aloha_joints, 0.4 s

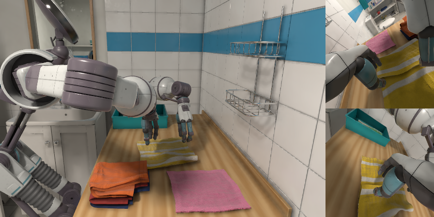R joints 133 63 -119 132 -104 37 -169, 543 -134 98, 0 0 -100, 47 88 0, 52, tips 21 21 153, 30 94 155, 6 94 155. L joints 101 22 -76 90 89 -63 -27, 715 -141 98, 0 0 -100, -2 100 0, 52, tips 21 -22 153, 30 -94 154, 6 -94 154. Torso joints 411. Base. Camera 365 -1188 543, 22 94 -26, 97 -22 1
[1.767, 0.384, -1.326, 1.565, 1.560, -1.099, -0.479, 0.44, 0.021, -0.022, 0.153, 0.030, -0.094, 0.154, 0.006, -0.094, 0.154, 2.318, 1.104, -2.081, 2.308, -1.817, 0.643, -2.953, 0.44, 0.021, 0.021, 0.153, 0.030, 0.094, 0.155, 0.006, 0.094, 0.155, 0.411, 0.000, 0.000, 0.000]

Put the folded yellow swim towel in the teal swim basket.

[1.742, 0.422, -1.315, 1.564, 1.573, -1.102, -0.532, 0.44, 0.021, -0.022, 0.153, 0.030, -0.094, 0.154, 0.006, -0.095, 0.154, 2.280, 1.039, -2.071, 2.291, -1.842, 0.628, -2.945, 0.44, 0.021, 0.021, 0.154, 0.030, 0.094, 0.155, 0.006, 0.094, 0.155, 0.411, 0.000, 0.000, 0.000]
